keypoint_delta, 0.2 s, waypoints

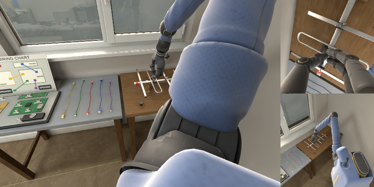R 103 515 823, -13 97 22, 48 25 -84, 0, tips 0 -8 176, 15 9 178, -15 9 177. Base. Head -63 40. Camera 654, 0 64 76, 100 0 0

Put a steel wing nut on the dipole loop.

R501505502t500510496i500491496m500492497 B500500500
